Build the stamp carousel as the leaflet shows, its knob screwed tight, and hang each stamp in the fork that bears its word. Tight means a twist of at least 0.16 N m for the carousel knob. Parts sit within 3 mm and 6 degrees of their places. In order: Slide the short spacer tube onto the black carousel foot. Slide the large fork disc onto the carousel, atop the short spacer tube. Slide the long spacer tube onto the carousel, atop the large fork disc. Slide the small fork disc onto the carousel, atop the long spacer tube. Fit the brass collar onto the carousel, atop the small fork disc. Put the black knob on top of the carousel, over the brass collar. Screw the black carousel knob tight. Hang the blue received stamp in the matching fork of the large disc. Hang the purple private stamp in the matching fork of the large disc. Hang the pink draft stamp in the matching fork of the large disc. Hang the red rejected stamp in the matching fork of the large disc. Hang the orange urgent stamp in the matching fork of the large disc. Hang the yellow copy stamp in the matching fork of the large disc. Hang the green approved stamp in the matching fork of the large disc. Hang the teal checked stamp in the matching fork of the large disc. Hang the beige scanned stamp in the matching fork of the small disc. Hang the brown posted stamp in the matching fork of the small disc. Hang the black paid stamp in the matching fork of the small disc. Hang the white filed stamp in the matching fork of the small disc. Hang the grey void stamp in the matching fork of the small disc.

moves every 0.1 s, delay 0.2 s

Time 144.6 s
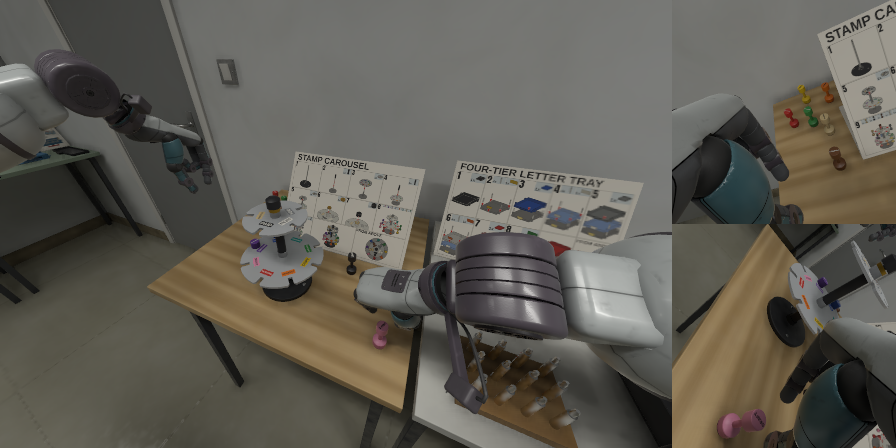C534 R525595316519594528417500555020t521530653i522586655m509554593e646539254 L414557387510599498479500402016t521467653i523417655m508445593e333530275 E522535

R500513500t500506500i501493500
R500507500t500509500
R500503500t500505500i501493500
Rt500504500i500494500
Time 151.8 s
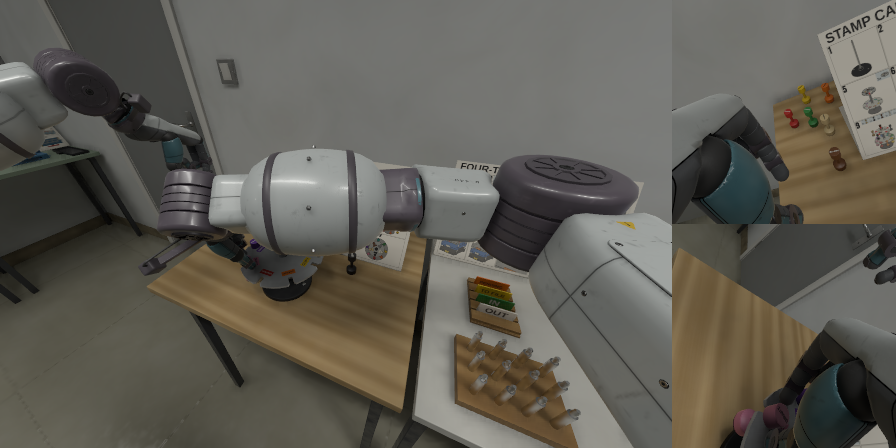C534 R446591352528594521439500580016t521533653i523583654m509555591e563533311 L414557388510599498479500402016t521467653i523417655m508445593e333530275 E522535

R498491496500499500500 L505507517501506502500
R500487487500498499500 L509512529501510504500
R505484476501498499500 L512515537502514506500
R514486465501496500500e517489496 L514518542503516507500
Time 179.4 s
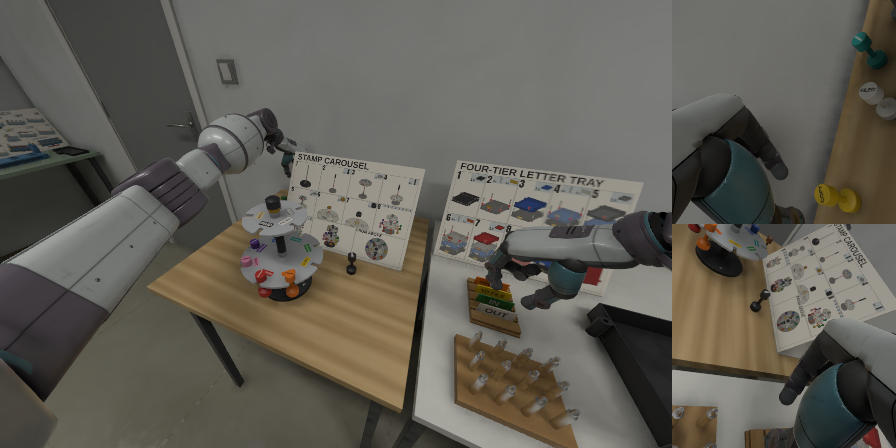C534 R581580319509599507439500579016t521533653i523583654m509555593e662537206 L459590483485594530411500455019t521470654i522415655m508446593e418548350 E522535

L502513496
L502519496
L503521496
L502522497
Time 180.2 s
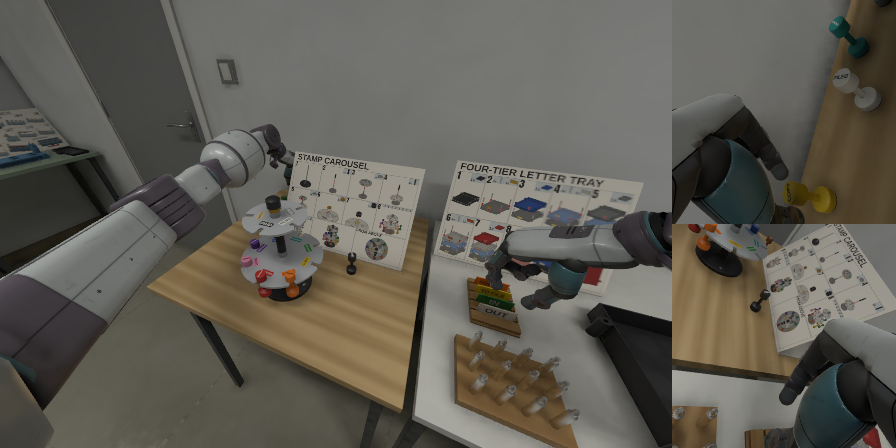C534 R581580319509599507439500579016t521533653i523583654m509555593e662537205 L460603481485594530411500455017t521468654i523416655m508446593e415556348 E522535

L500500500t500495500i500506500
Lt500495499i500505499
Lt501486495i502514495m501500497
Lt502478492i504521492m501501496
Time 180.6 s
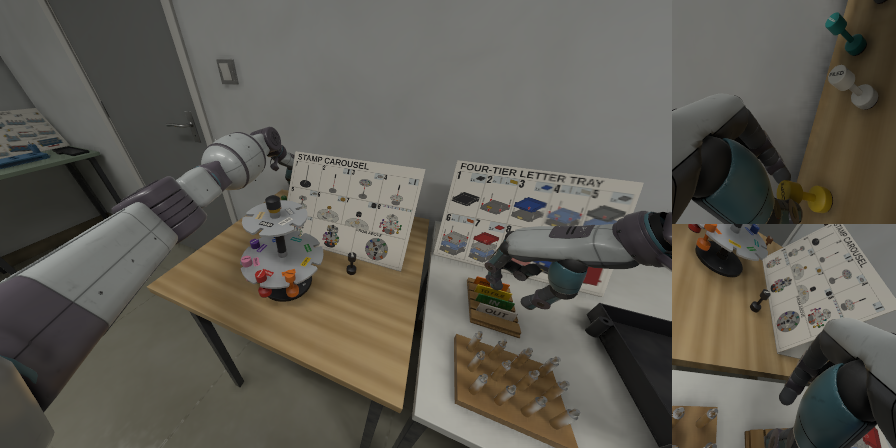C534 R581580319509599507439500579016t521533653i523583654m509555593e662537206 L461604481485594531411500455009t521463654i523422656m508446593e415557348 E522535

Lt502481494i503518494m500500496
L500499500t503476492i504524491m500500496
L502494499t503475492m500500496
L504488498t503475491m500500496
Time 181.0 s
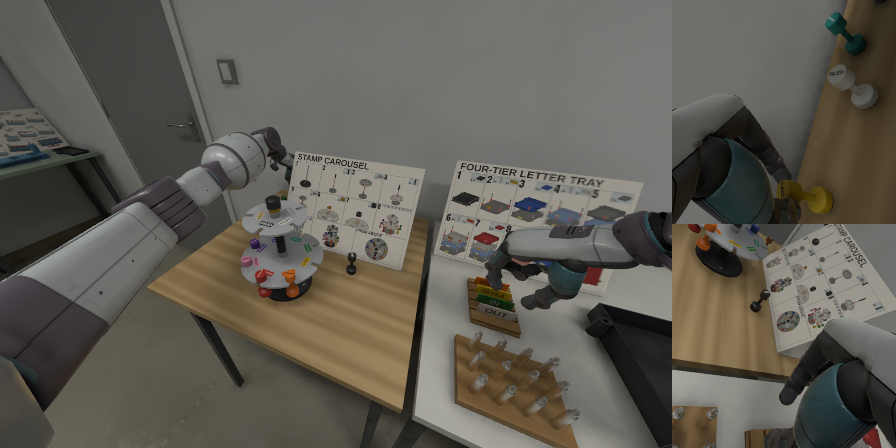C534 R581580319509599507439500579016t521533653i523583654m509555593e662537205 L460604481485594530411500455006t521461653i524423655m509446589e415557348 E522535

L508478496500499500500m500500496
L513469493e493487500
L519461489500499500500m500500496e492483501
L523456487
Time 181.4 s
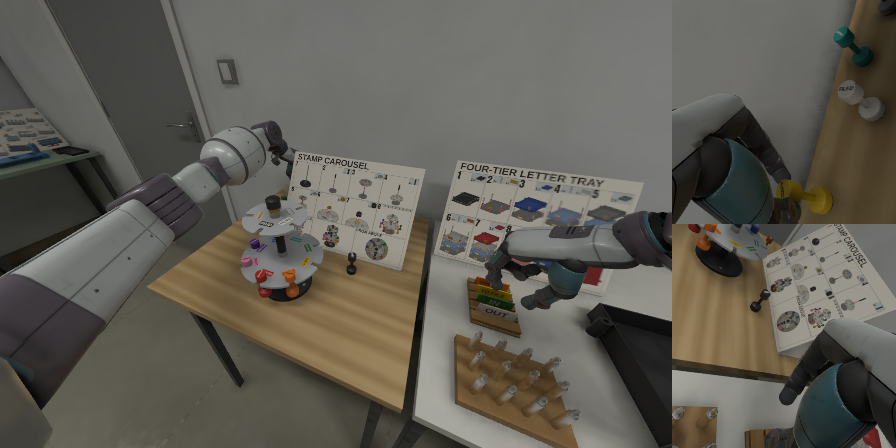C534 R581580319509599507439500579016t521533653i523583654m509555593e662537205 L463597480485594531411500454006t521460653i524423655m509446584e414555348 E522535

L526455486500499500500
L527456485499498500500t503476492m500499498
L528457484
L529457484500499500500
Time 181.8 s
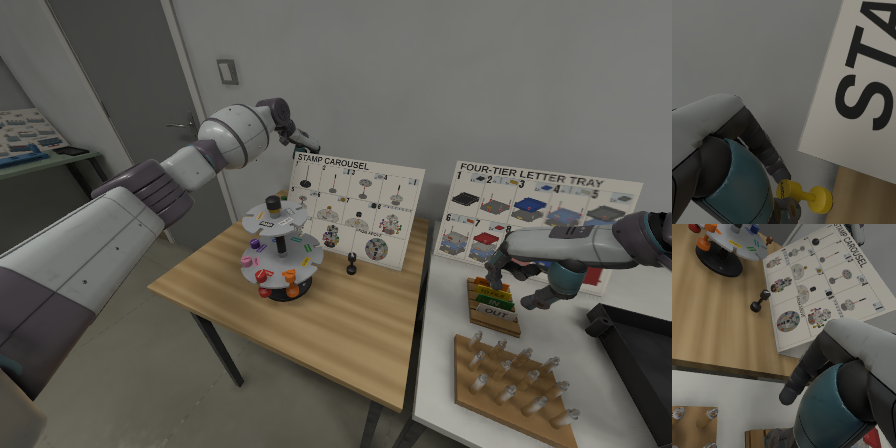C534 R581580319509599507439500579016t521533653i523583654m509555593e662537206 L473578474484594531412500453006t521460653i524423655m509446580e412548348 E522535

L529458483500498500500e505481502
L529458482e506479502
L530459480499498500500
L531461479t503477492m500499500
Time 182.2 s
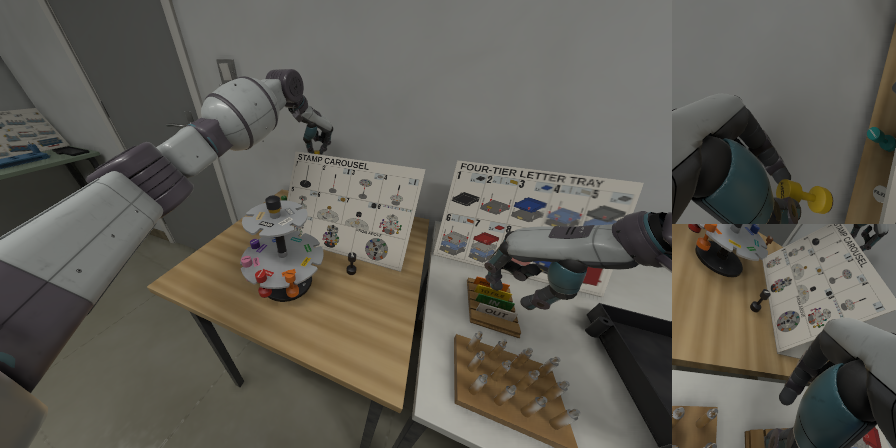C534 R581580319509599507439500579016t521533653i523583654m509555593e662537205 L486560467483594530413500451006t521460653i524423655m509445579e413541349 E522535

L532463477500498500500
L533465475500498500500
L533469472500497500500e509485501
L533473468500497500500e507484501
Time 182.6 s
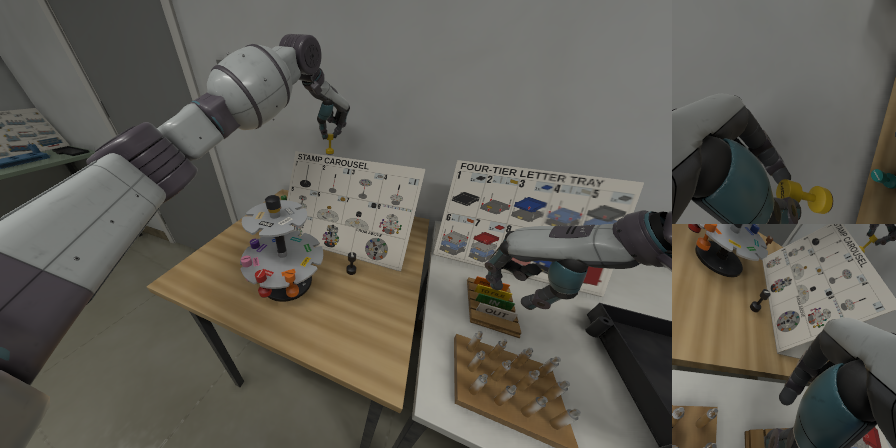C534 R581580319509599507439500579016t521533653i523583654m509555593e662537205 L499543457482594529415500448007t521461653i524423655m509444579e417533350 E522535

L532479464499497500500
L532485460499497500500
L529491457500496500500
L525495454500496500500
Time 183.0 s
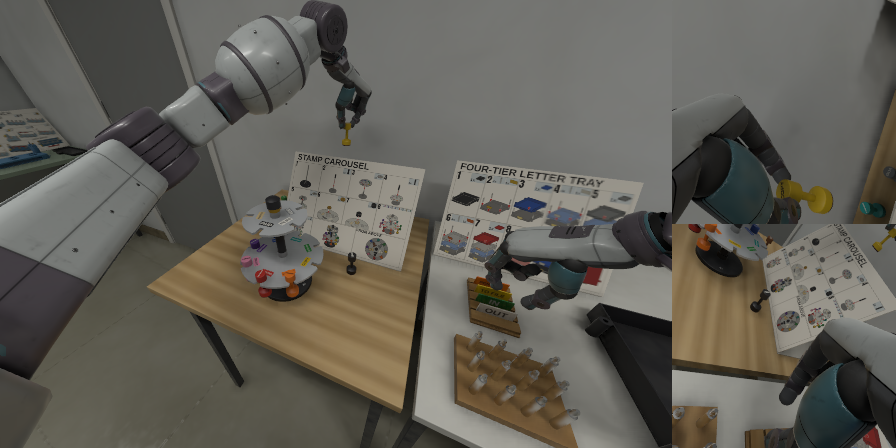C534 R581580319509599507439500579016t521533653i523583654m509555593e662537206 L514532443481594528417500444007t521461653i524423655m509444579e421528350 E522535

L519498451499496500500e493498498
L514500448499497500500
L508504447499497500500
L503509448499496500500
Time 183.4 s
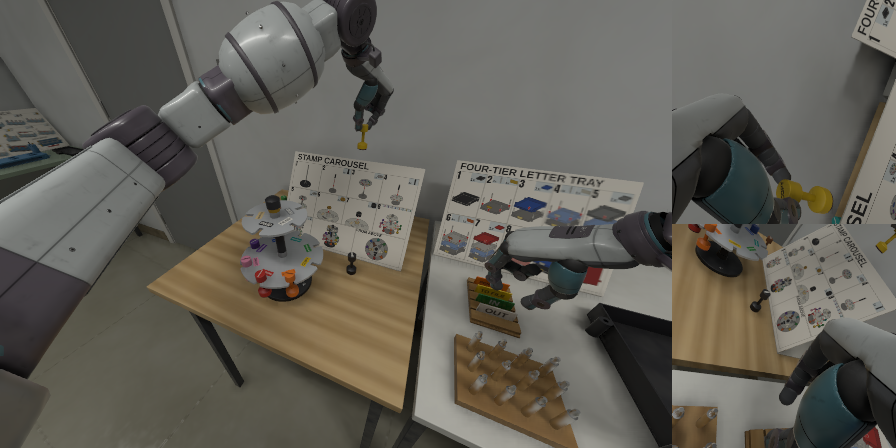C534 R581580319509599507439500579016t521533653i523583654m509555593e662537205 L523530422479594528421501439007t521461653i524423655m509444579e420527350 E522535

L498515450498496500500e483505496
L494520451498497500500
L490525454499497501500
L488529457499497501500
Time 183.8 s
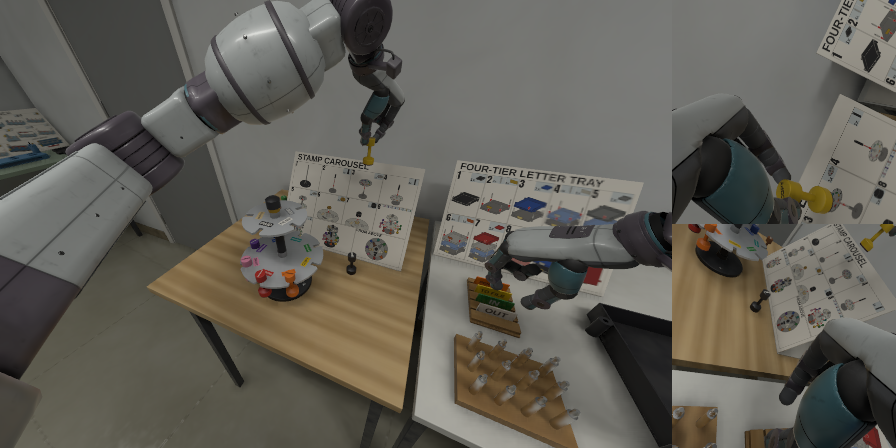C534 R581580319508599507439499579016t521533653i523583654m509555593e662537205 L524534399478594527424501435007t521461653i524423655m509444579e414529349 E522535

L486533460498497500500
L484536462498498500500e478515492
L483537464499498501500e476512491
L483538466499498501500
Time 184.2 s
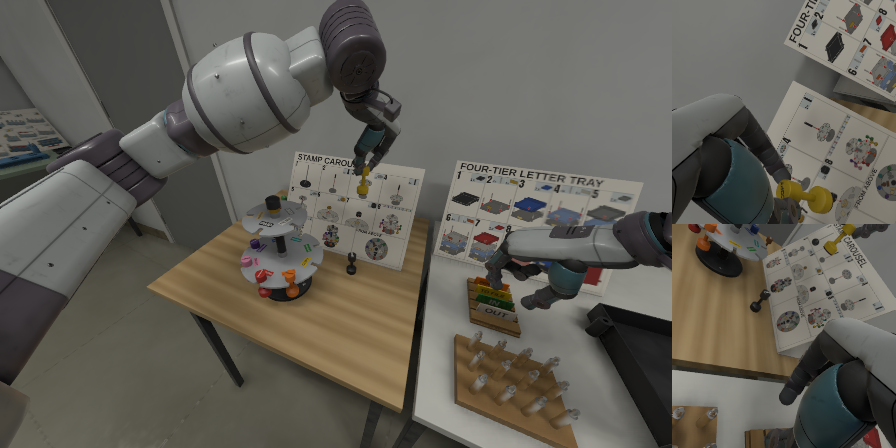C534 R581580319508599507439499579016t521533653i523583654m509555593e662537205 L519547380477594526427501432007t521461653i524423655m509444579e405535346 E522535

L482540467498498500500
L482541469498498500500
L481541470499498501500
L480540471499498501500e479514488
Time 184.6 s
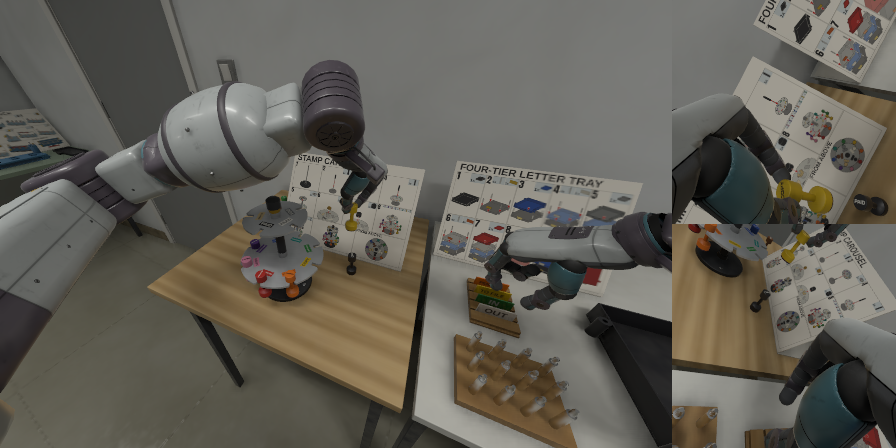C534 R581580319509599507439499579016t521533653i523583654m509555593e662537205 L511564365477594525429501430007t521461653i524423655m509444579e395542342 E522535

L480538473499498500500e479512487
L481534477e478512486
L483527483500499500500e482509487
L484520489
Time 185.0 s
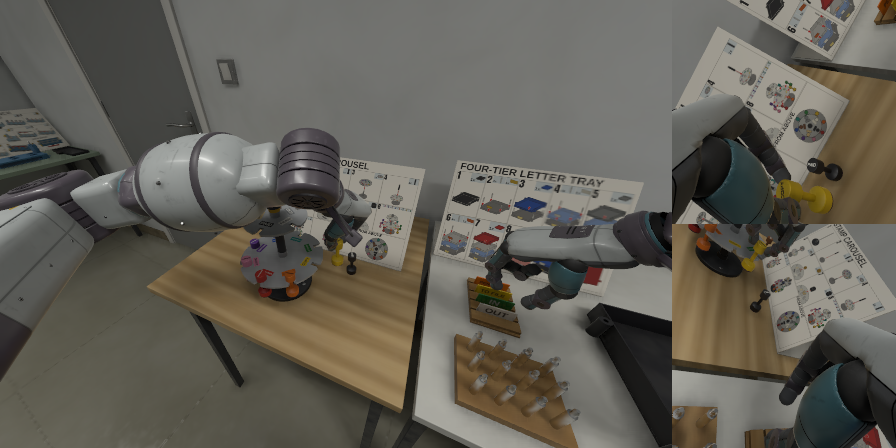C534 R581579319509599507439500579016t521533653i523583654m509555593e662536205 L503581353476594524431501428007t521461653i524423655m509444579e385548337 E522535

L489513495499499501500
L493506499
L497502500
hold
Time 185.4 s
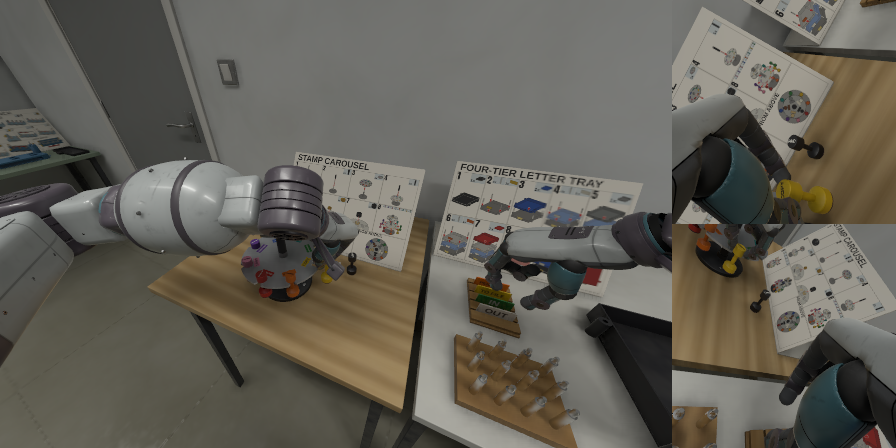C534 R581580319509599507439500579016t521533653i523583654m509555593e662537206 L497589349475594524432500427007t521461653i524423655m509444579e378552332 E522535

hold
L497502501501500499500
L493503502502500498500
L490503503
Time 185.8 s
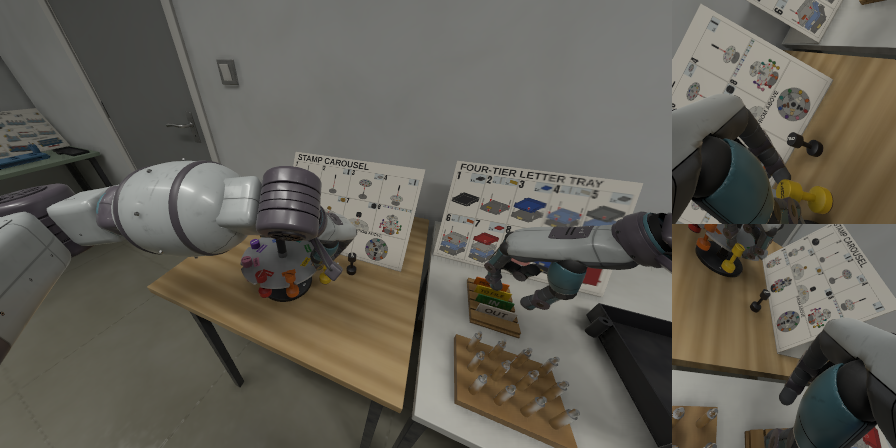C534 R581580319509599507439500579016t521533653i523583654m509555593e662537206 L496589349475594523432500427007t521461653i524423655m509444579e377552331 E522535

L489503504501500498500
L489502505
L489501504
L491501503
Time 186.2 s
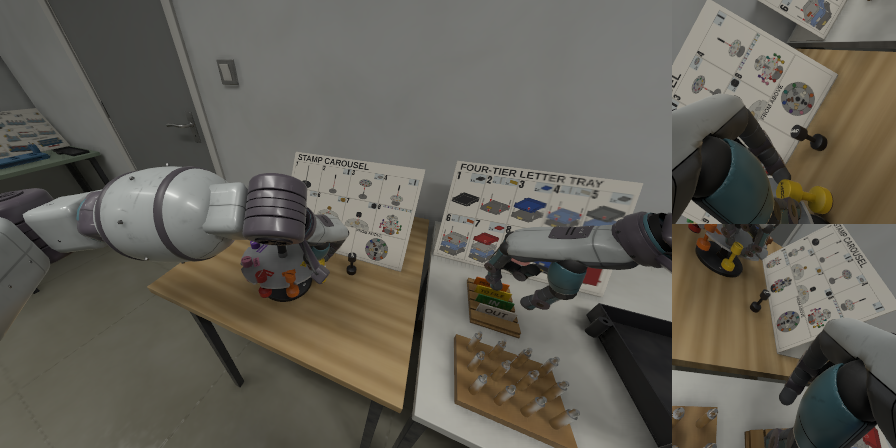C534 R581580319509599507439500579016t521533653i523583654m509555593e662537205 L492591351478594525432504427007t521461653i524423655m509444579e372552327 E522535

L493501503
L496502502
L498503500t502483495i503518494
Lt501494498i501506498
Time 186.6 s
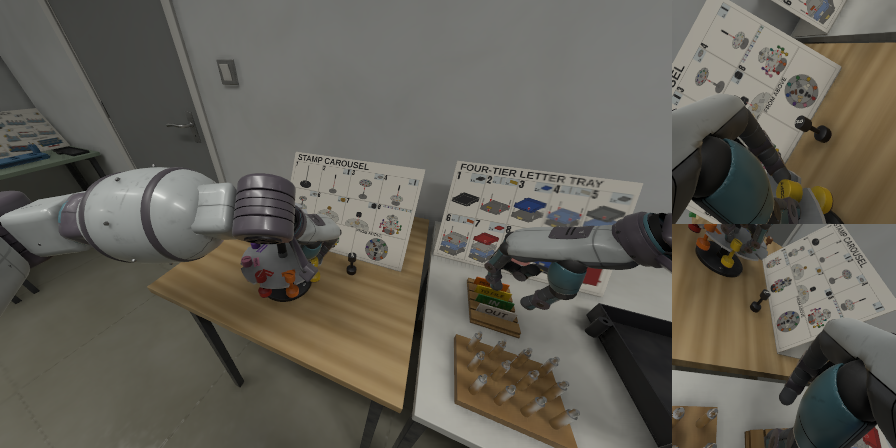C534 R581580319509599507439500579016t521533653i523583654m509555593e662537205 L488591352478594525432504427007t521461653i524423655m509444579e367551323 E522535

Lt500501500i500499500
hold
Lt500501500
Li500500499
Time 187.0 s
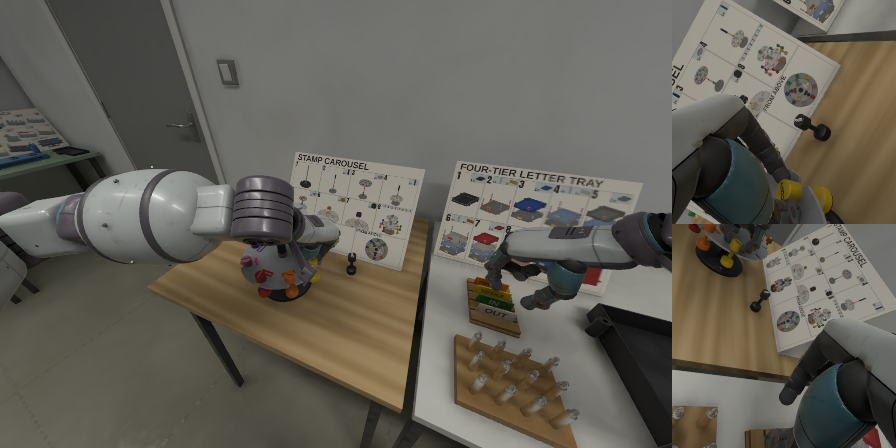C534 R581580319509599507439500579016t521533653i523583654m509555593e662537206 L488592352478594525432504427009t521462653i523421655m509444579e366551322 E522535

Lt500503500i499498500
Lt500504500i499496500
Lt501505500i500496500
hold
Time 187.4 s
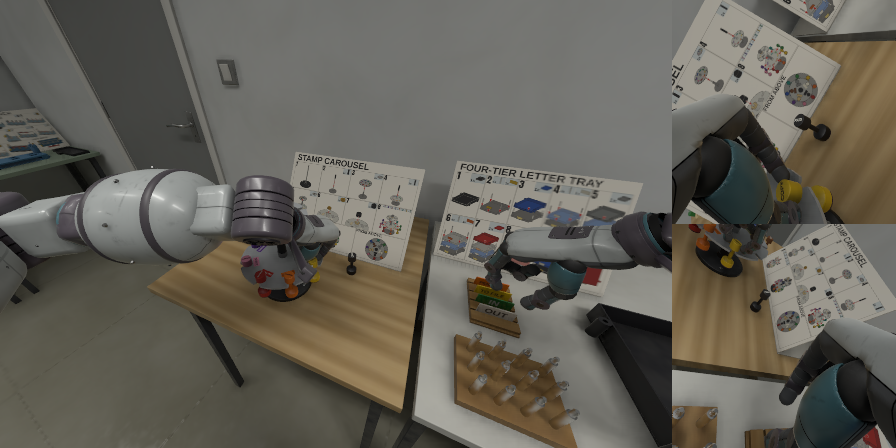C534 R581580319509599507439500579016t521533653i523583654m509555593e662537206 L488592352478594525432504427012t521464653i523420655m509444579e366551323 E522535

Li500499500
Li500501500
Lt501498500m500502514
Lt501494499i501505499m500502511
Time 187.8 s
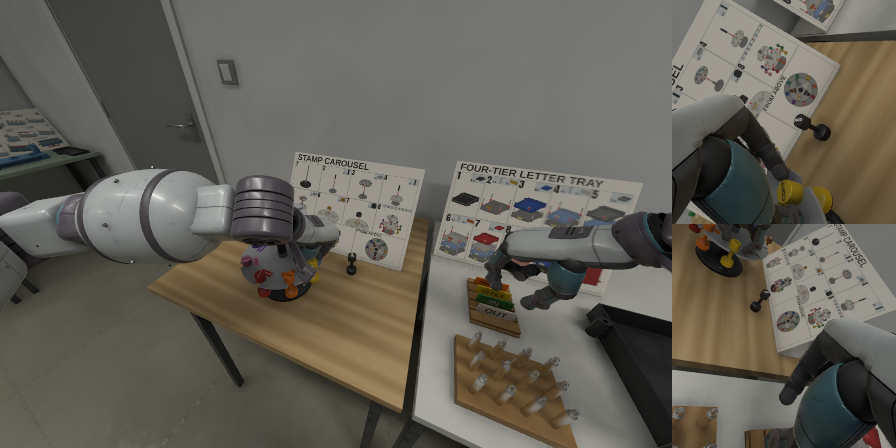C534 R581580319509599507439500579016t521533653i523583654m509555593e662537206 L488592352478594525432504427017t521467653i523417654m509444579e366551323 E522535

Lt500495499i500503499m500500504
Lt500497500m500500496
Lt500505501i499496501m500500503
Lt500506502m500500503
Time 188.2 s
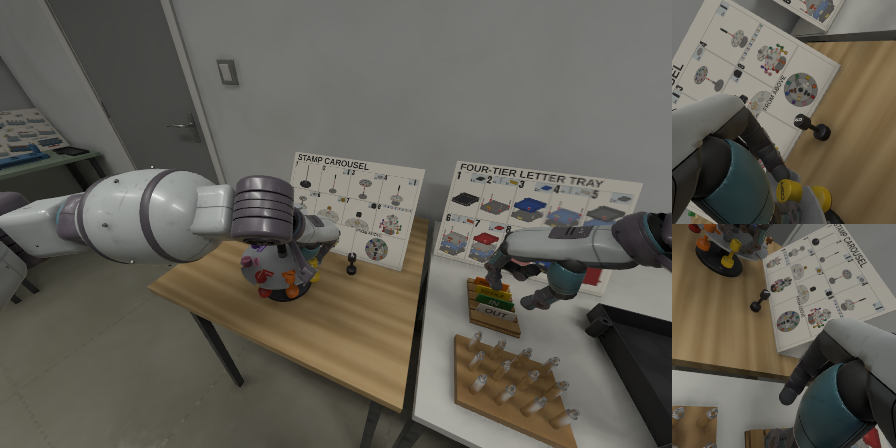C534 R581580319509599507439500579016t521533653i523583654m509555593e662537206 L488592352478594525432504427010t521463652i523420654m509445588e366551323 E522535

Lt500506502
Lt500504501m499500503
hold
Li500501500
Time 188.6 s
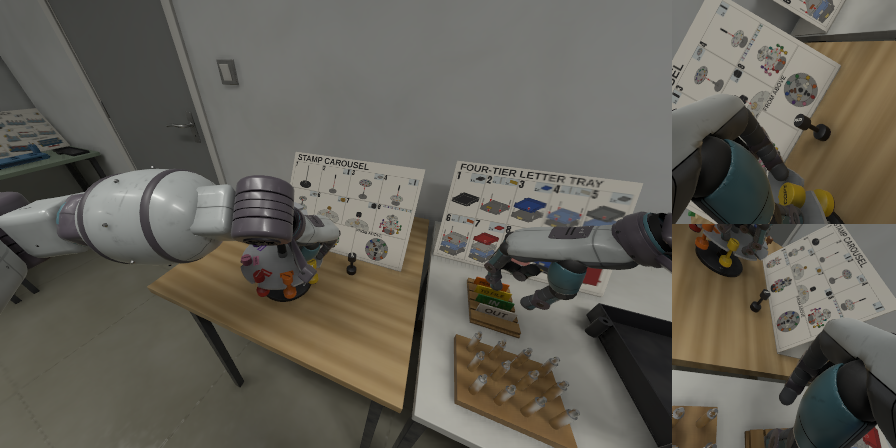C534 R581580319509599507439500579016t521533653i523583654m509555593e662537206 L488592352478594525432504427017t521469654i523416655m509446590e366551323 E522535

hold
Lt501500500
L500499500t501502500i500498500
L501495499
L505489500t500502500
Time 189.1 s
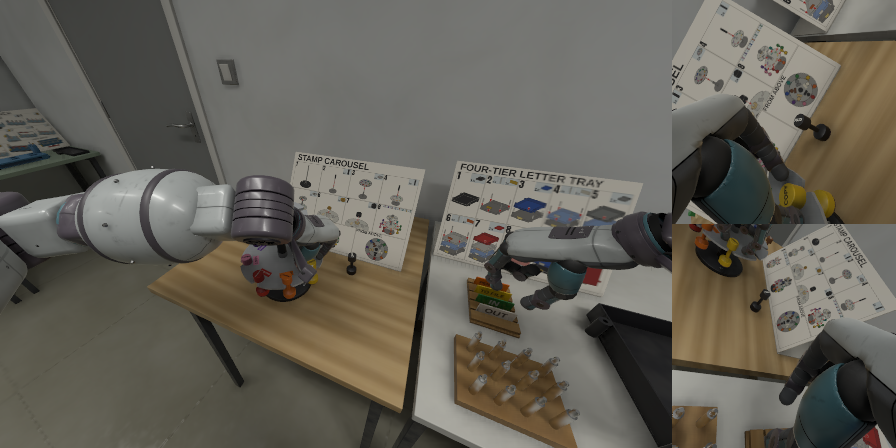C534 R581580319509599507439500579016t521533653i523583654m509555593e662537206 L488592352478594525432504427018t521469654i523417655m508446593e366551323 E522535

L512482505501502501500t500500499
L519477513501503503500e523492520
L526475525502505504500t500499500e530491524
L531475534502506504500e535492525
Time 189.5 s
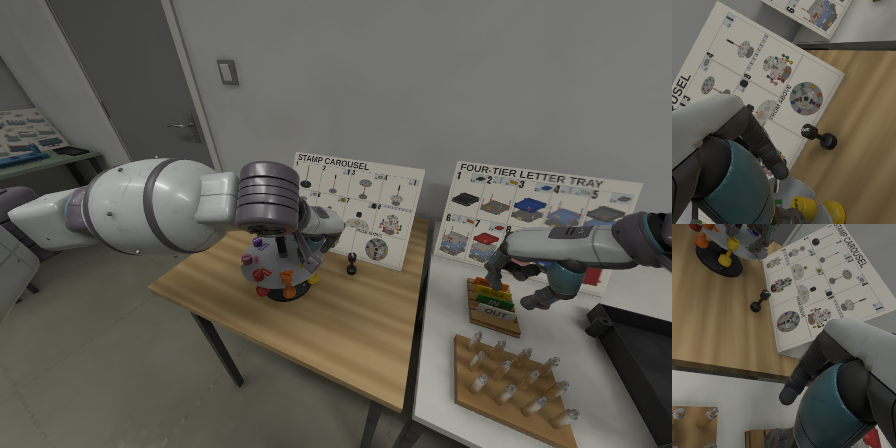C534 R581580319509599507439500579016t521533653i523583654m509555593e662537206 L492586353477594527430503428020t522471653i523415655m508446593e369551325 E522535

L530476538503507504500e531492521
L526476540503508504500e527491517
L520474543503508503500e521491513
L513474545503508502500e513491508
